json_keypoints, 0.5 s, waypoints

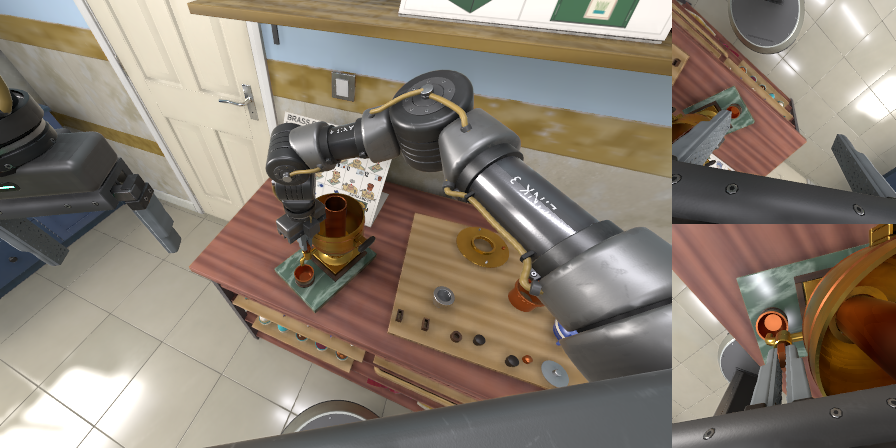R 537 13 977, 0 0 -100, 60 -80 0, 7. L 324 208 1302, 0 0 -100, 0 100 0, 110. Camera 126 -10 1538, 64 -9 -77, -13 -99 0
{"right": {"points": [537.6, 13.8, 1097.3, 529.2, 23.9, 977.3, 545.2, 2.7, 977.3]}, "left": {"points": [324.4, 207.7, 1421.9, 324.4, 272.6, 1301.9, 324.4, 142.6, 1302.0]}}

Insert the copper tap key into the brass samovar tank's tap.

{"right": {"points": [538.6, 12.8, 1097.0, 526.2, 28.0, 977.0, 550.0, -3.7, 977.1]}, "left": {"points": [324.8, 207.4, 1422.0, 324.7, 272.3, 1302.0, 324.7, 142.3, 1302.0]}}
